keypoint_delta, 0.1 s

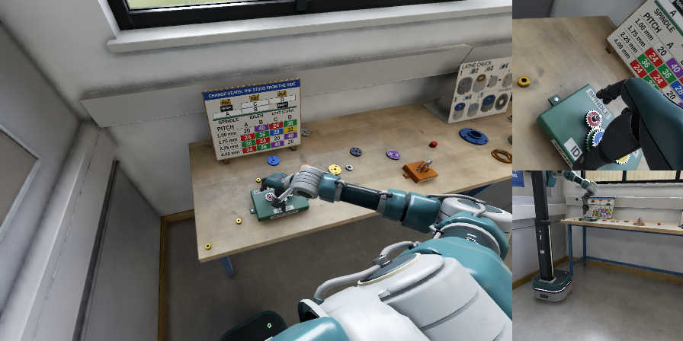R 60 651 392, -3 100 -1, -63 -1 78, 96, tips 16 -11 123, 22 102 126, 6 100 126, -10 40 66, -21 39 60. Base. Head -25 51. Camera 1600, 0 78 62, 100 0 0

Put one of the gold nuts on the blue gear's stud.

R500500500497500504503500497t500499500i502504499m500507500r500500500l500500500
